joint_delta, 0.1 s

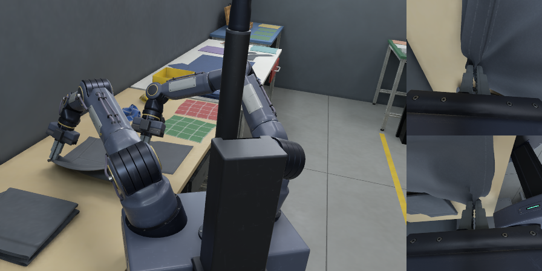R joints -14 67 31 69 -13 73 77, 414 141 983, -49 32 -81, -54 -84 0, 3. L joints 9 71 -20 39 -27 71 -34, 616 449 883, -17 40 -90, -51 -82 -27, 4. Torso joints 579. Base. Camera -805 302 1633, 87 -27 -42, -26 -96 8

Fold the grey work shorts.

R512508507471514534486497 L492509491488492515507496 B500500500
